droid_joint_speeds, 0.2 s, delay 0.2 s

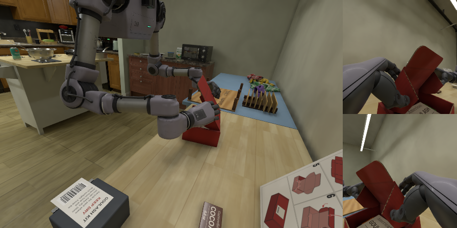R joints -10 19 108 103 -52 -39, 420 -117 978, 10 88 -46, 78 22 59, 48, tips 15 15 124, 23 79 126, 5 78 125, -14 77 122, -35 78 110. L joints -11 18 109 102 -51 -39, 418 113 977, 11 -88 -45, -78 20 -59, 48, tips 15 -15 125, 23 -79 125, 5 -78 125, -14 -77 121, -34 -77 109. Torso joints 554. Base. Camera 445 -723 1241, -24 87 -44, 95 30 7

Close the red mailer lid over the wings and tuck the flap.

[-0.05, -0.16, 0.19, -0.43, 0.01, 0.22, 1.00, 0.008, 0.068, -0.031, -0.005, -0.039, -0.009, 0.000, -0.025, -0.006, 0.000, 0.000, 0.000, 0.000, 0.000, 0.000, -0.05, -0.15, 0.18, -0.42, 0.01, 0.20, 1.00, 0.008, -0.069, -0.031, -0.005, 0.043, -0.013, 0.000, 0.021, -0.008, 0.000, 0.000, 0.000, 0.000, 0.000, 0.000, 0.000, 0.000, 0.000, 0.00]
